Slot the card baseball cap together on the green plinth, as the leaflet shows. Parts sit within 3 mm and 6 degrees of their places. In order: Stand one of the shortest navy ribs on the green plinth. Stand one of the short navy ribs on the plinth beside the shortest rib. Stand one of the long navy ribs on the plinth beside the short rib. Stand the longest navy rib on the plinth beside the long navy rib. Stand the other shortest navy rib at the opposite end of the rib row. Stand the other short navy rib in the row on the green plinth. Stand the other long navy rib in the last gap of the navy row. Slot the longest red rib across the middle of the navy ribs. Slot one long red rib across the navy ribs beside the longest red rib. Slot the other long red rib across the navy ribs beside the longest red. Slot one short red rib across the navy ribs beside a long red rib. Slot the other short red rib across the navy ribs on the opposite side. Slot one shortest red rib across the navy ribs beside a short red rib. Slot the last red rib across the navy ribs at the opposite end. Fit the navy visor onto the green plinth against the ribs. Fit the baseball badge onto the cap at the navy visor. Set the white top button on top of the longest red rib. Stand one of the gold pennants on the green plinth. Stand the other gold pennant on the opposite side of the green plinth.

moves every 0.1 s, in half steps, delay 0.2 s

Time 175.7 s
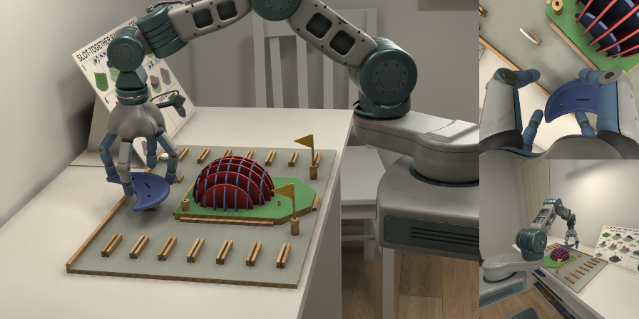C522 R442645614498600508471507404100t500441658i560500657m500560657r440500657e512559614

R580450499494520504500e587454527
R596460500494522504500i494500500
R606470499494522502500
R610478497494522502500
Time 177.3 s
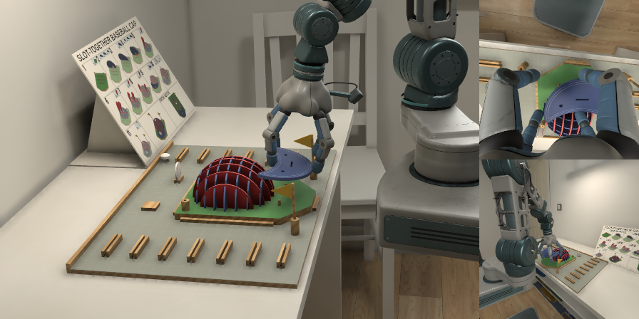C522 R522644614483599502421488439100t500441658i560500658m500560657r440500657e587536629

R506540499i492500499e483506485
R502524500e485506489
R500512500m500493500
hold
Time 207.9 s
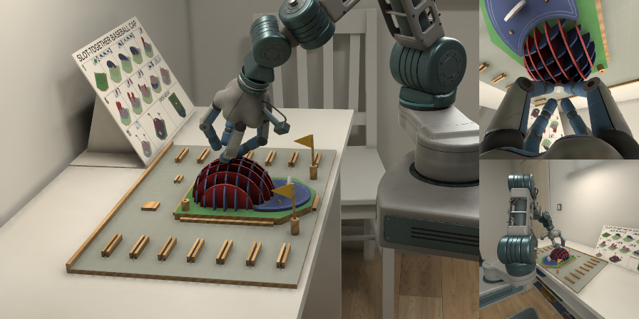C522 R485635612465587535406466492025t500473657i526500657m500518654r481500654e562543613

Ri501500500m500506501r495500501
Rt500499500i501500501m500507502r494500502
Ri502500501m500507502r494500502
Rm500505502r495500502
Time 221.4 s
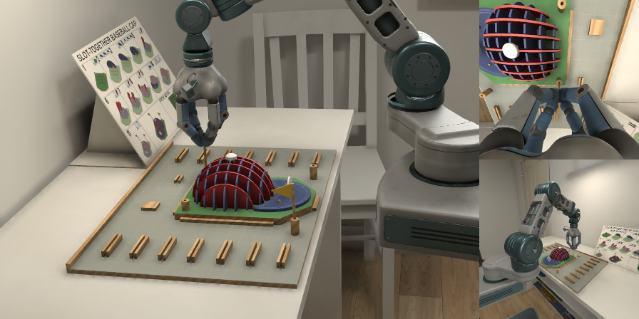C522 R473638633500600504443497582000t500492657i509500657m500512657r489500657e541549629

Rt500495500i505500499m500505499r495500499
Rt500485500i513500500m500513499r486500499
Rt500487500m500513499
Rt500491500m500506500r493500500
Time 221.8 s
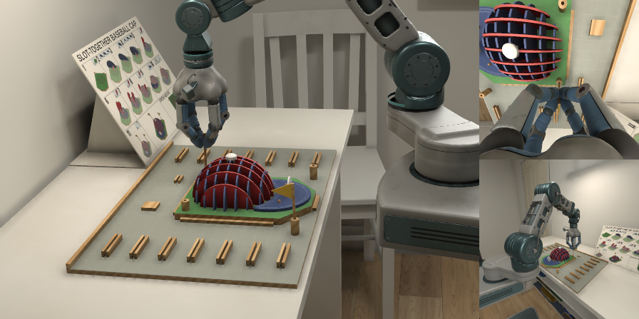C522 R473638633500600504443497582009t500488657i513500657m500516657r485500657e541549629

Rr499500500
hold
Ri501500500
hold
hold
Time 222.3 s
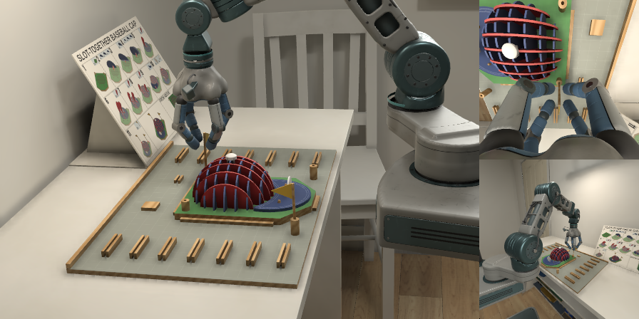C522 R473638633500600504443497582028t500476657i523500657m500524657r476500657e541549629

R500494500
R500490500
R500484500
R500478500
R500472500
R500470500t500504500i497500500m500496500r504500500
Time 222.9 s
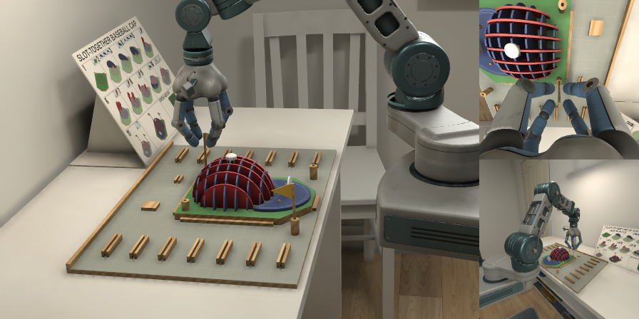C522 R473635633500600504443497582028t500476657i523500657m500524657r476500657e542548629

R502474498500490498500
R503482494500480498500t500501499i498500499m500498499r502500499
R511486483500472500500t500504498i493500497m500493497r506500497
R518486472500466500500t500501500i498500500m500498500r501500500
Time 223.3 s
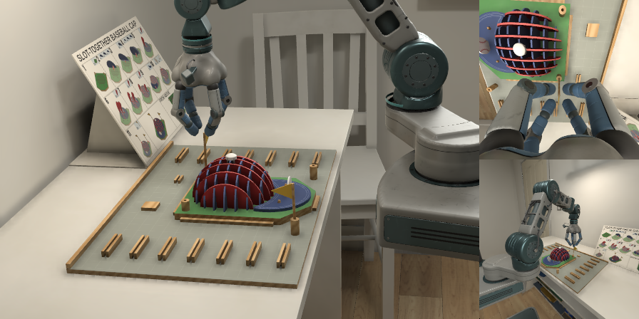C522 R473629633500600504439497579022t500479657i521500657m500521657r479500657e543546628

R527488462500464500500t500504499i495500498m500495498r505500498
R532494453500464498500t500505498i493500497m500492497r508500497
R537498445500464498500t500506497i492500496m500491496r509500496
R541500438500464498500i494500497
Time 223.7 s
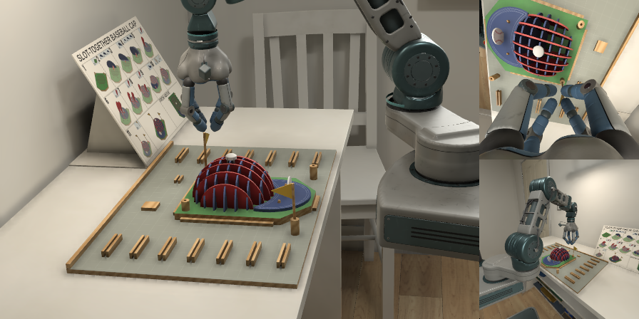C522 R478627626499600504421497561015t500482656i517500655m500517655r483500655e549543626

R541500436498464498500t500494503i507500504m500508504r493500504e533494489
R541502436498464498500
R543504438498466500500i507500504
R543506436498464500500
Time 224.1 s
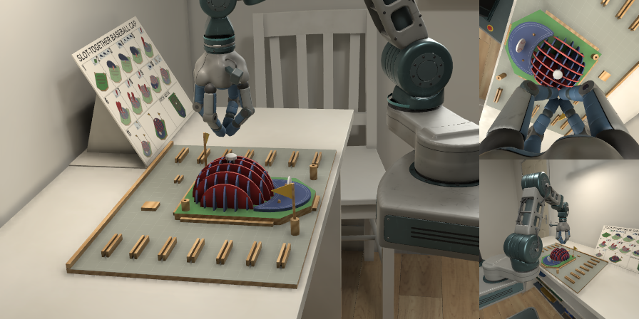C522 R486627613499600503407498537012t500483656i515500655m500515655r485500655e556542623

R543506436500464498500
R543508436500464498500
R541508436498464498500
R541508438498464498500
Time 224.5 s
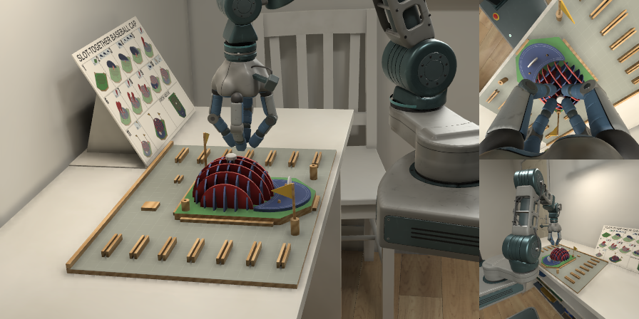C522 R496628599498600503401498511021t500480657i519500657m500520657r481500657e561539621

R541508438498464498500
R541508438498464498500
R539506443498464498500
R536506447500464498500
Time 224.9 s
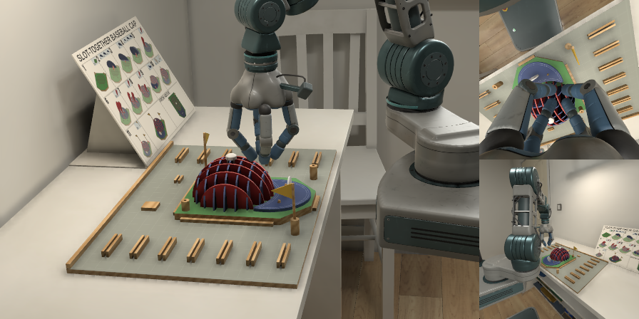C522 R505630586498600502401499484021t500480657i519500658m500520657r481500657e564538619

R528506455500464498500
R525506462498464498500
R520506470498470498500
R516506477498476498500
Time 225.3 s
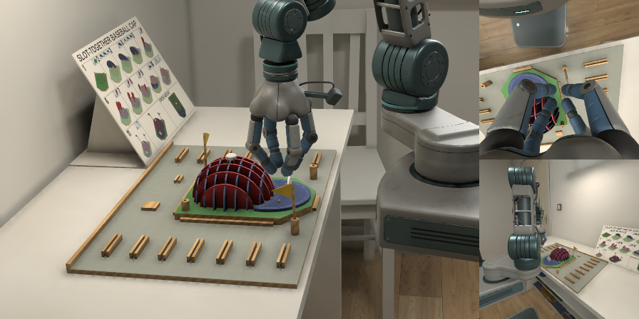C522 R512631575499600501409500458021t500480657i519500658m500520657r481500657e564538617

R509508485
R503508494500496500500
R500506500
hold
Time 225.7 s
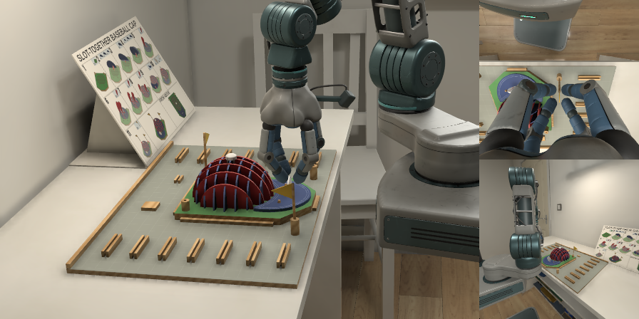C522 R515633571500600500416500445021t500480657i519500658m500520657r481500657e563538616

hold
hold
R500506500e503504494
R500514500
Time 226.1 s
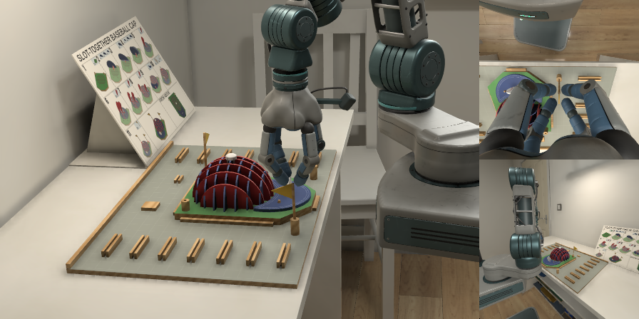C522 R515633571500600500416500445021t500480657i519500658m500520657r481500657e563538616

R502516500
R502516500
R502516500
R502516500
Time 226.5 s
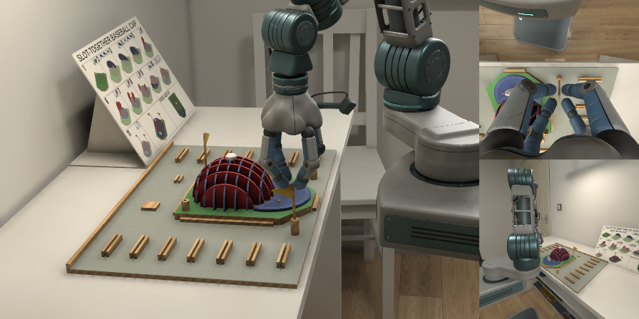C522 R515636571500600500416500445021t500480657i519500658m500520657r481500657e563539614

R500516500
R500516500
hold
hold
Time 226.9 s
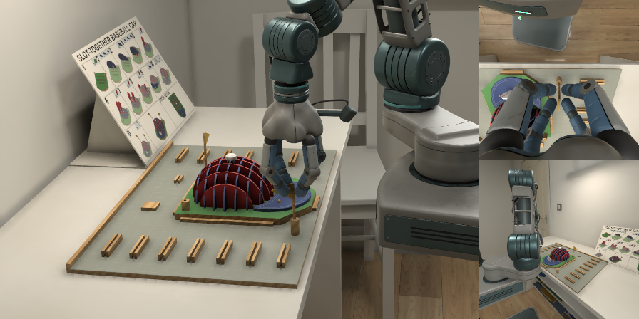C522 R515640571500600500416500445021t500480657i519500658m500520657r481500657e562540613

hold
Rt500504500i495500500m500495500r504500500
hold
Rt500505500i495500500m500495500r505500500
Rt500505500i495500500m500495500r505500500
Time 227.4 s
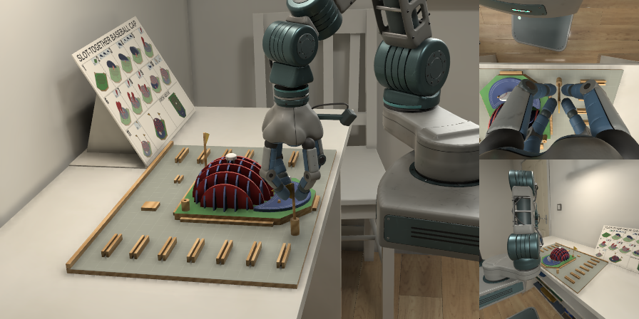C522 R515640571500600500416500445017t500482657i518500658m500518658r482500657e562540613

Rt500505500i495500500m500495500r505500500
Rt500505500i495500500m500495500r505500500
Rt500505500i494500500m500500499r499500500
Rt500505499i494500499
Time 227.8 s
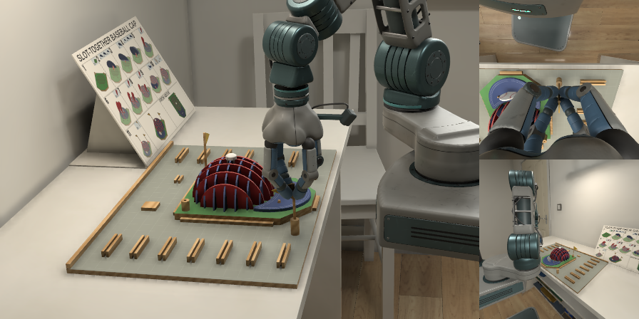C522 R515640571500600500416500445007t500487658i512500658m500513658r487500658e562540613

Rt500502500i497500499m500497499r502500499
R500496500t500503498i494500496m500491497r508500497
R500490500t500506497i490500494m500488495r512500495
R500486500t500506496
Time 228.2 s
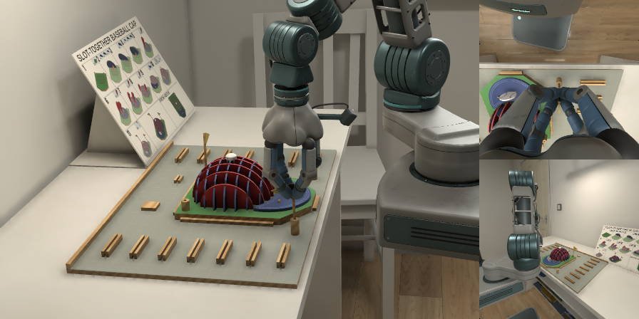C522 R516640571500600500416500445005t500490658i510500659m500514658r486500658e562539613

R500486502
R500484500m500490495r510500495
R500482500t500504498r511500495
R500484500m500489494
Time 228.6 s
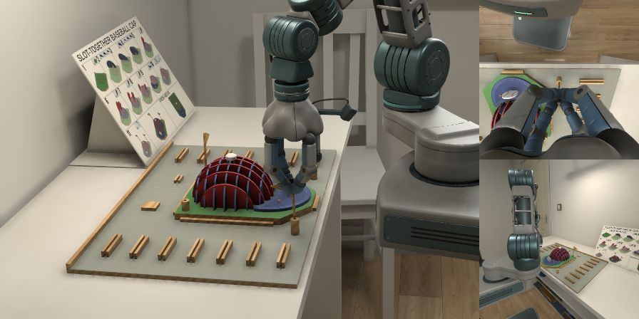C522 R516638571500600500416500445001t500492656i508500657m500511658r488500658e563539614

R500486500r511500494
R500484500
R500484500
R498486500
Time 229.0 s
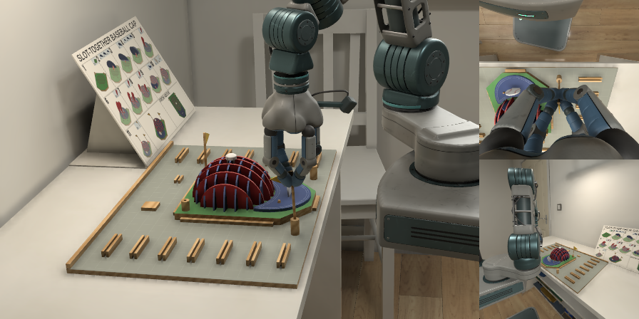C522 R516634571500600500416500445001t500491657i508500657m500511658r488500658e564538615

R494488502500494498500
R487492507500486498500
R479496510500476500500
R475498512500468500500
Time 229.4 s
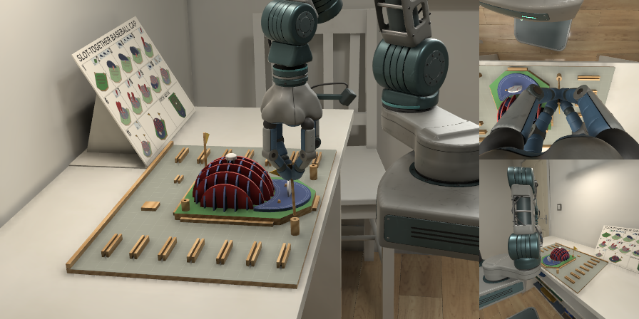C522 R515631571500600500418500443001t500491657i508500657m500511658r488500658e563538616

R471498514500464500500i491500495m500488494r513500494
R465498517500464502500t500506497i490500494m500487493r514500493
R461498519500464502500
R456496522500464500500r514500492
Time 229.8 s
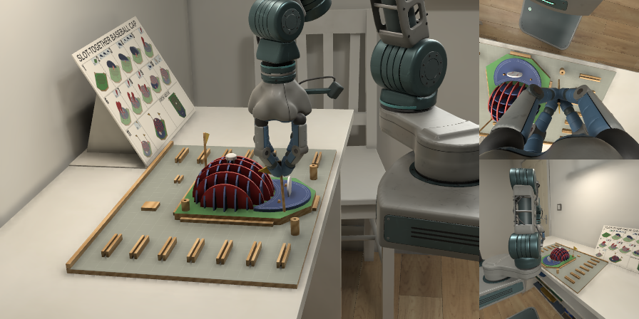C522 R509630574500600500434500425001t500491657i508500657m500511658r488500658e561539616

R452496522500464500500t500505497
R450498522500464502500
R452498524502462502500
R452498524502462500500
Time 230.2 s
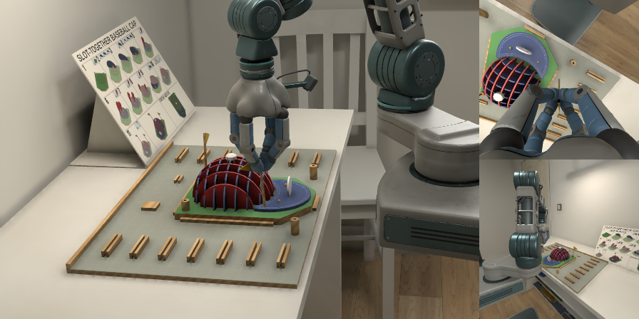C522 R499630578500600499457500410000t500492656i508500657m500511658r489500658e555540615

R452498522500464500500
R450500522500464502500
R452500524500464502500
R452498524500464500500
